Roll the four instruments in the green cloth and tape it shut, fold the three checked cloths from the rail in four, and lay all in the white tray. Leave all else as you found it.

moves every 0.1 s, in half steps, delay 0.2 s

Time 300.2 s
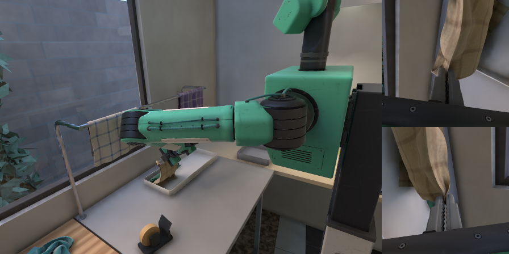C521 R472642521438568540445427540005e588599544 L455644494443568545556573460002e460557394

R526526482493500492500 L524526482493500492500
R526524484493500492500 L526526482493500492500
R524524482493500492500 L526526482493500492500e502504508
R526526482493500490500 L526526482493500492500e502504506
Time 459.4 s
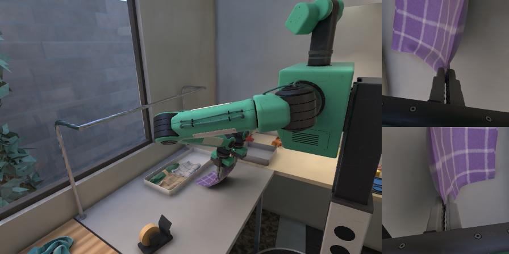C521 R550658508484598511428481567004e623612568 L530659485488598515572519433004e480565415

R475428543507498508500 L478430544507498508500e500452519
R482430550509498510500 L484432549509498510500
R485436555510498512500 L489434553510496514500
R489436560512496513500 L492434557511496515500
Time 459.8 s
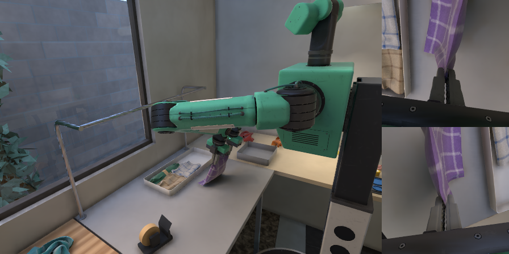C521 R545645515480597514428476565004e620605573 L525646492484597518572524435004e479555417

R491440561513496515500 L495438558513496515500
R489444566513496515500 L492444563513496515500
R486450569513496515500e533456532 L489450566513496515500
R480458573513496515500e534458529 L484458570513496515500
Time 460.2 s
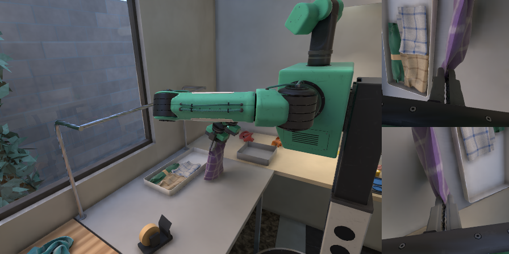C521 R542629529470593522430463561004e624596580 L523630506473593526570537439004e480548424

R477466574511496515500 L480466571513496515500
R471474578511496515500 L475472575512496513500e520488546
R468480579510496514500 L471478576510496514500
R465486576510496514500 L468486573510496514500
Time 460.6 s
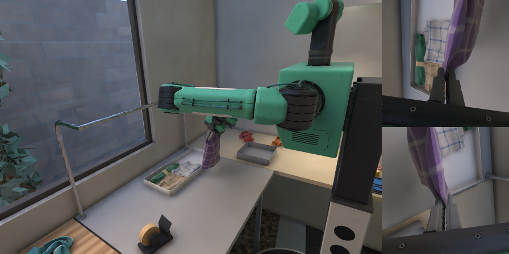C521 R537620545460587529432451555004e631588586 L519621521463587533568549445004e484544434

R462490574510496514500 L465492571510498514500
R457494572510498512500 L460494569510498512500
R453496571510498512500 L453494567510498512500e518508532
R448498564510498512500 L448498564510498512500e517508528
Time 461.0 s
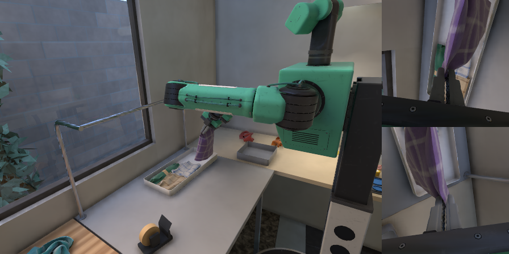C521 R531618560452581533436442550004e637584589 L513618536455581537565558450004e489543443

R445500561510498512500 L445500561510500512500e517516528
R440504558510500512500 L440504556510500512500e516518526
R439508554507500510500 L439508552509500510500
R443508547507500508500 L441508547507500508500
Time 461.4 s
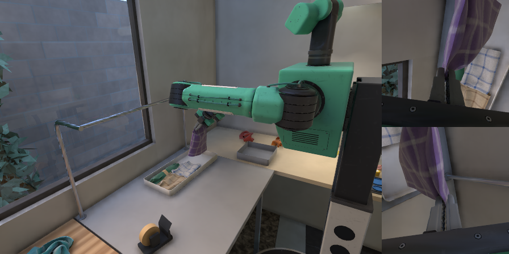C521 R519617577445574538440433544004e636583589 L502618553448574542559567456004e493545450

R451504538507500508500e470500492 L451506538507500508500
R468502524504500507500 L466502525
R481500514504500505500 L481500514503500503500
R492500502 L492500502
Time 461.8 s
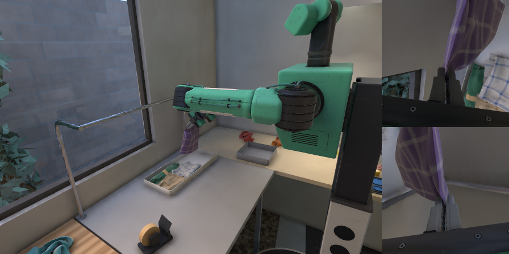C521 R508619588441569541444428541004e630585588 L491620563443569545556572459004e496549454

L498498499
L499498496
hold
hold
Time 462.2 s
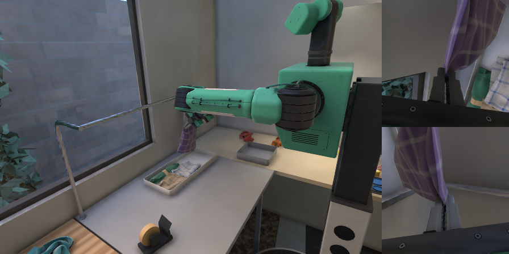C521 R504620591439567542446426540004e629585587 L487621566442567546554574460004e497550455

hold
R501496496
R498496494 L500496494
hold
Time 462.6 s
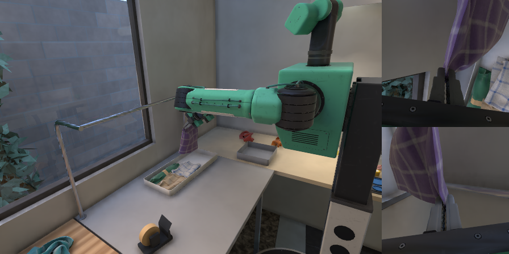C521 R504620591439567542446426540004e629585587 L487621566442567546554574460004e497550455

hold
hold
hold
hold
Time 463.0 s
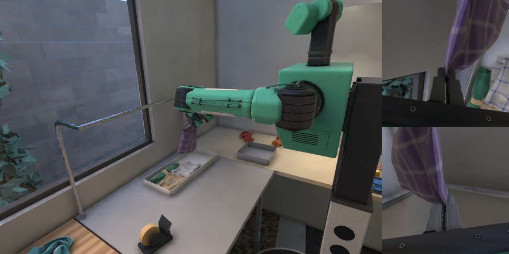C521 R503620591439567542446426540004e629585587 L487620566442567546554574460004e496550455

hold
hold
hold
hold
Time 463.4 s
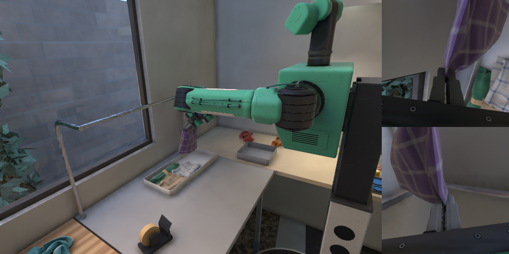C521 R503620591439567542446426540004e629585587 L487620566442567546554574460004e496550455

hold
hold
hold
hold
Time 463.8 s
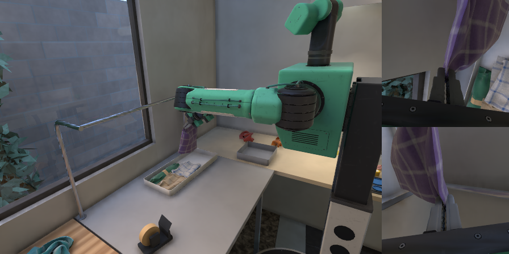C521 R503620591439567542446426540004e629585587 L487620566442567546554574460004e496550455

hold
R503498497499500498500 L501500496500500500500
R503502497497500497500 L501504498499500496500
R503508497494500494500 L503510497496500493500
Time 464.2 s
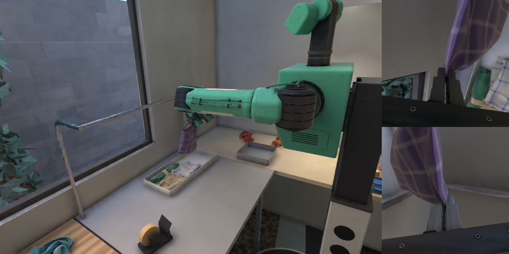C521 R503620591439567542446426540004e629585587 L487620566442567546554574460004e496550455

R505512496493500490500 L505512496493502490500
R505516496492500486500 L505516496490500486500
R506520498488500483500 L503520497489500485500
R502520499487500483500 L502522499489500485500
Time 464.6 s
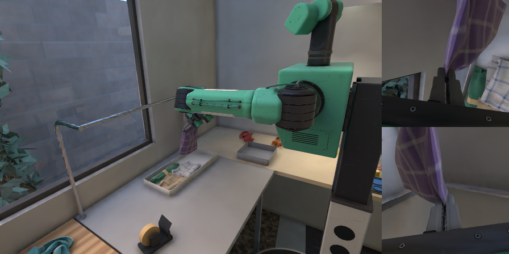C521 R504621591441571540444429542004e628584587 L487622566445571544557571458004e497551455

R498520501488500483500 L498522501488500483500
R496518501489500485500 L496520501489500485500
R497516503492500488500 L494518502490500488500e517516520
R498512501493500492500 L496512501493500492500e514510512
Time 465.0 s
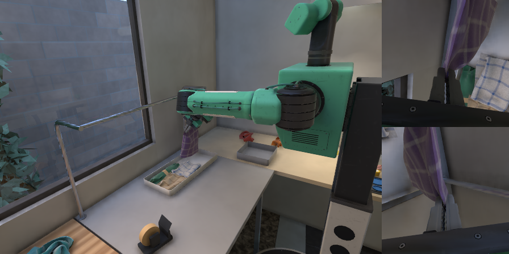C521 R504627591452582532435442549004e624583586 L487628566455581537565558452004e498554457

R500506500496500493500 L500504500496500495500e511508507
L501500496499500496500e506504505
R501498496 L501498496e504508507
Le504508505
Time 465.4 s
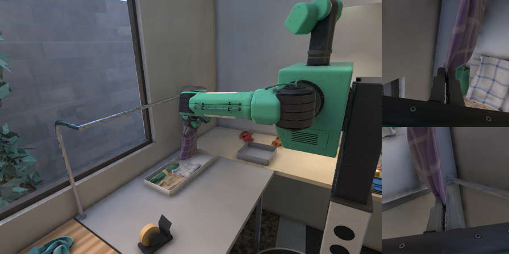C521 R503630592458586527431450552004e620582585 L486631567461586532569551448004e500556459

hold
hold
hold
hold
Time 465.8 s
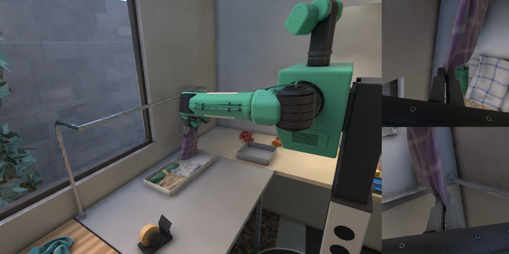C521 R503630592458587527430450552004e620583585 L486631567461586532569550448004e500556459

hold
hold
hold
hold
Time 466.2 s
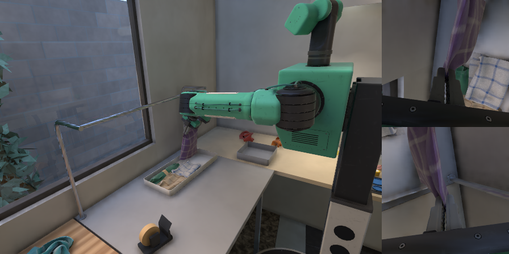C521 R503630592458587527430450552004e620583585 L486631567461586532569550448004e500556459

hold
hold
R505500494 L504500493
R510502491 L509502489
R516506485 L518506484
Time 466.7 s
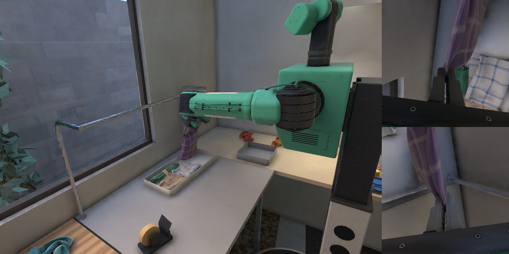C521 R503630592458587527430450552004e620583585 L486631567461586532569550448004e500556459

R525510478 L527510477
R532514474 L534514473
R537514470501500502500 L537516470
R537516472 L539518469501500502500e497500497
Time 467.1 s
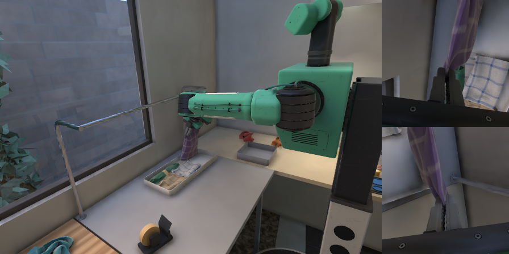C521 R506631590458587528430450551004e623584586 L489632565461586532569550449004e499557458

R537522472501500502500 L537522470e496504495
R532526476502500501500 L534526475501500502500
R530532476502500501500 L530532476501500502500
R527532477503500503500 L528532477503500503500
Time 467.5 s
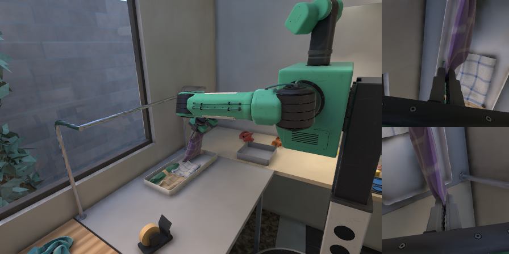C521 R513635585457586528431449551004e630586587 L497636560460586533569551449004e497557456

R528536477e522512495 L526536475
R527536479501500502500e520512496 L527538477501500502500
R525538480501500504500e519516494 L525538480501500504500
R523540480503500503500 L524542482503500503500
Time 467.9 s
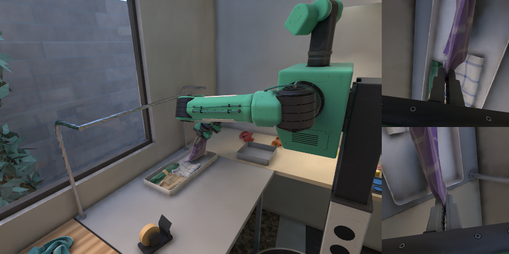C521 R520643580455584530432446550004e635590586 L504645554459584534568554450004e497561455

R522538483503498503500 L520540483503500503500
R520542483503500503500 L518540484503500503500
R518542484503500503500 L518542484503500503500
R518542484503500503500 L518544484503500503500e512528507
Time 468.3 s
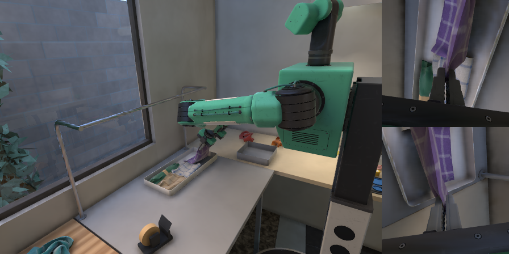C521 R525651576454583531433444550004e640594585 L508652552457583535567556450004e498566455

R517542487504500505500 L517542487504500505500
R514540490504500505500 L514538490504500505500
R510534491504500505500 L510534491503500503500
R506522492 L504524493503500503500
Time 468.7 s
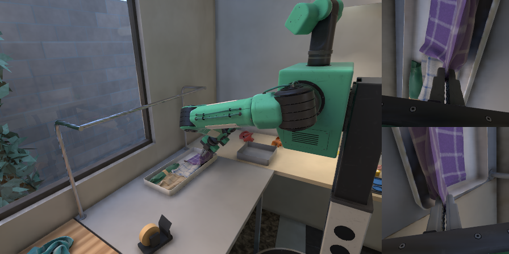C521 R529662573451581533435441548004e643598582 L512663549454581537565559452004e500572455

R505512494502500501500 L502514493
R501504498 L501504496
hold
R501498498
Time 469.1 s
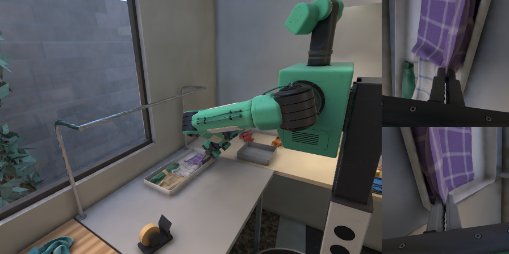C521 R530668572449579534437439547004e645602581 L513669547452579539563562453004e502577455

hold
hold
R498496501499500498500 L498496501499500498500
R493496504497500497500 L492496502497500497500
R484494509496500493500 L486494508494500494500
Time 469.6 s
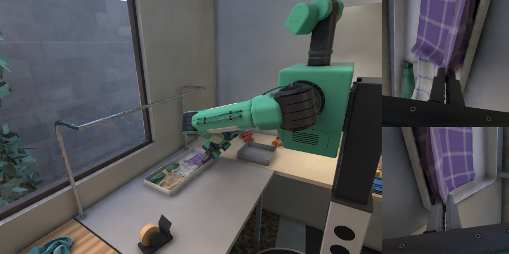C521 R530668572449579534437439547004e645602581 L513669547452579539563561453004e502577455

R479494513493500490500 L479494515493498490500
R472496517492500486500 L470494519492498488500
R468500520489500485500 L469496522492500486500
R469506522489500485500 L468504520489500485500
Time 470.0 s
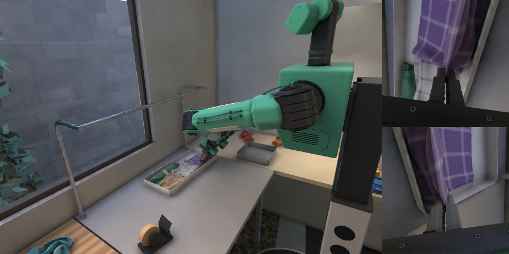C521 R527667575454583531433445550004e641600581 L510669550457583534567555451004e502576456

R470512519489500485500 L470510519489500485500e520510519
R472518519489500485500 L472516519489500485500e525514522
R474522518488500483500 L472518517489500485500
R477526515485498477500 L475520514492500486500
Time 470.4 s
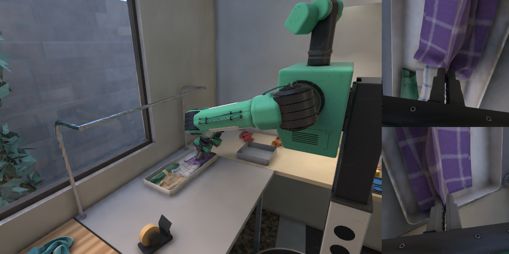C521 R520670580464590523427457554004e631598581 L503670556467590527573543446004e504576458

R479526513482498474500 L475520514492500486500
R482522510484500476500 L482518510492500488500
R488518508485500479500 L487514506493500490500
R493510504489498485500 L492508502494500494500
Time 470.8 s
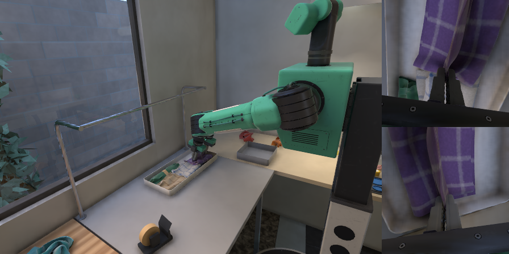C521 R515675584477597513422474557004e618598577 L498675559476595521576532444004e511581463

R498506501493498490500 L496504499497500497500
hold
R499498498
hold
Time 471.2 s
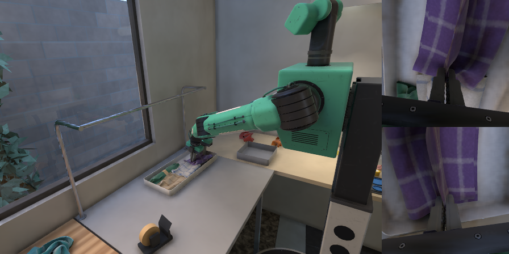C521 R513679585490599503419490557004e609598573 L496678561482597517578525442004e517585467

hold
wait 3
L501494496
hold
hold
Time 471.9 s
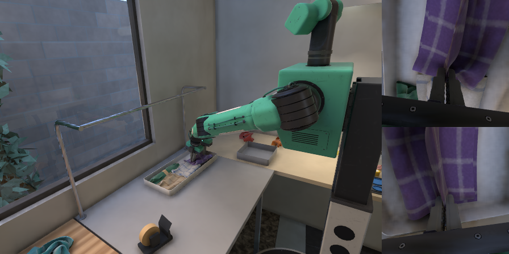C521 R513679585490599504419489557004e608598573 L496678561481597517578525442004e517585467

hold
R500498500500500500510 L499496498499500498510
R496498501502500499513 L496496499499500498513
R494496502 L494496500500500500500
R492496502500500500507 L494494502501500502507
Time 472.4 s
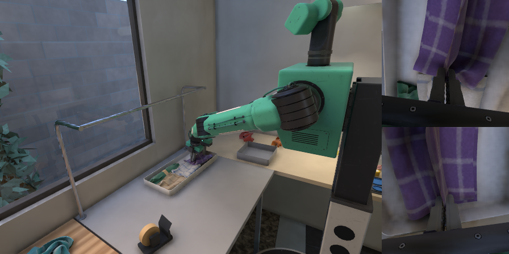C521 R513679585490599504419489557008e608598573 L495678561482597516578524442006e517585467

R493496504 L496494501
R494496502500500500507 L496494501500500500507
R494496502 L496494499
R494496502500500500507 L494494500500500500507
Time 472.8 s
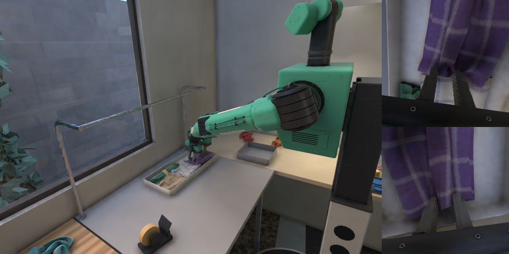C521 R511679586490599504419490557024e606597572 L494677562482597516578524442024e519585468

R494496502 L494494500
R494496502 L496494499
hold
hold
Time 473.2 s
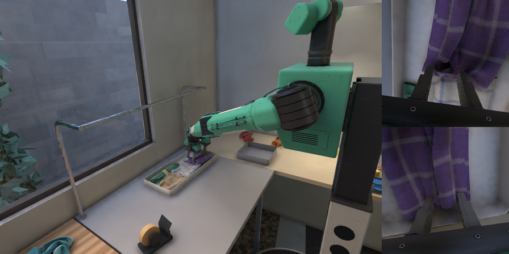C521 R509678587490599504419490557038e604597571 L492677563482597516578524442038e522586470

hold
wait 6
L502494493
hold
Re492500502 L503494495e496504501
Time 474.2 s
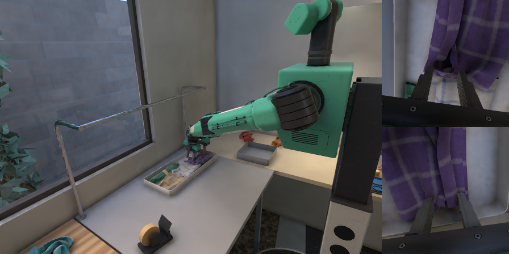C521 R509678588490599504419490557038e604597571 L492677563482597516578524442038e523586470

R501496496e495506506 Le489508499
R499494498e497514505 Le486510496
Re497516505 Le486512496
Re498518507 Le484514495
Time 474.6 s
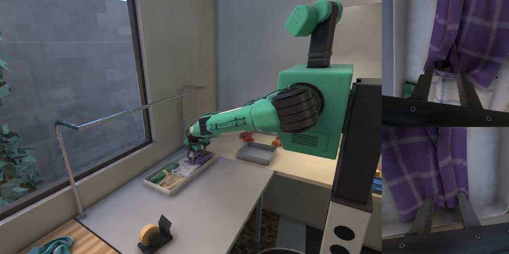C521 R509678588490599504419490557038e604597572 L492676563482597516578524442038e520586469

Re500522506 Le484516495
Re500524506 Le486518494
Re498524507 Le486518496
Re498524507 L503496495e486518496
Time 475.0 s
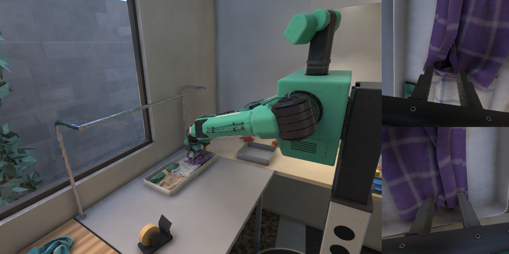C521 R509678588490599504419490557038e605601575 L492676563482597516578524442038e515588467

Re498526507 Le486518496
Re498526507 Le489520497
Re495526506 Le491522499
R499498498e495524506 Le493522498
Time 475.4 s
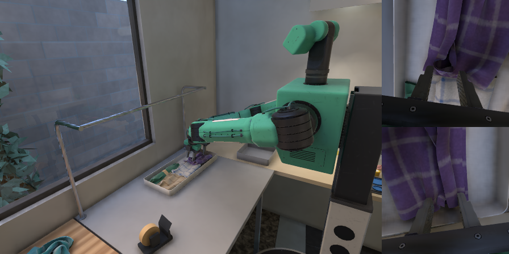C521 R509678588490599504419490557038e607606577 L492676563482597516578524442038e510591465

Re495526506 L501498498e494520500
Re495526506 Le494520500
Re495524504 Le494520500
Re494520502 L501498496e498518499
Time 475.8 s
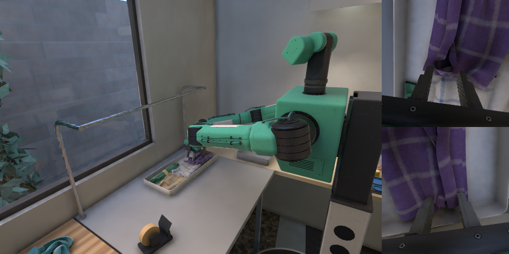C521 R509678588490599504419490557038e608612579 L492676563482597516578524442038e507594464

Re494516500 Le500516500
Re494512500 Le501512504
R501500498
hold
